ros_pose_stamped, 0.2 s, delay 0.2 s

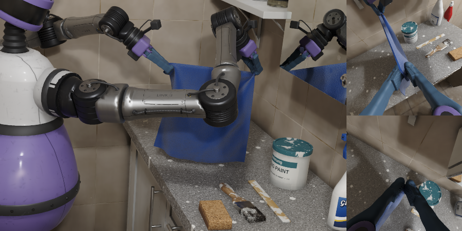R 524 -533 1232, 60 -31 -74, -47 -88 0, 2. L 343 -320 1232, 37 -71 -60, -88 -47 0, 2. Camera -1140 -1096 1674, 84 42 -33, 47 -88 7
right_pose: {position: {x: 0.5237, y: -0.5325, z: 1.2317}, orientation: {x: 0.905, y: -0.225, z: 0.350, w: 0.085}}
right_gripper: {position: 0.0017}
left_pose: {position: {x: 0.3434, y: -0.3197, z: 1.2321}, orientation: {x: 0.768, y: -0.460, z: 0.381, w: 0.231}}
left_gripper: {position: 0.0023}

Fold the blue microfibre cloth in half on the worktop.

right_pose: {position: {x: 0.5244, y: -0.5327, z: 1.2316}, orientation: {x: 0.904, y: -0.226, z: 0.352, w: 0.086}}
right_gripper: {position: 0.0003}
left_pose: {position: {x: 0.3431, y: -0.3186, z: 1.2319}, orientation: {x: 0.767, y: -0.461, z: 0.382, w: 0.231}}
left_gripper: {position: 0.0001}
